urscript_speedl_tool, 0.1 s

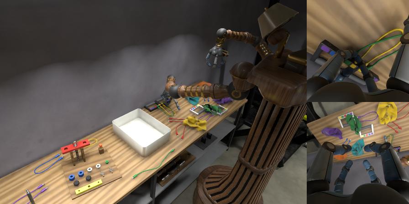R 573 686 1700, 1 100 8, -96 -1 28, 60, tips 0 -40 179, 40 0 179, 0 39 179, -39 0 179. L 205 1137 1736, -2 100 -2, 69 0 -73, 163, tips 0 149 154, 9 -7 177, 0 -34 132, -7 -11 178. Base. Camera 1170, 3 54 84, 100 -5 0

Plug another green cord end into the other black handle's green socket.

speedl(in_tool([0.000, 0.000, 0.000, 0.00, 0.00, 0.00]), a=5) # right
rq_move(177) # right
set_thumb([0.000, 0.000, 0.000]) # right
set_index([0.000, 0.000, 0.000]) # right
set_middle([0.000, 0.000, 0.000]) # right
set_ring([0.000, 0.000, 0.000]) # right
speedl(in_tool([0.003, 0.006, 0.001, 0.00, 0.00, 0.00]), a=5) # left
rq_move(42) # left
set_thumb([0.000, 0.000, 0.000]) # left
set_index([0.000, 0.000, 0.000]) # left
set_middle([0.000, 0.000, 0.000]) # left
set_ring([0.000, 0.000, 0.000]) # left
set_base([0.000, 0.000, 0.00])
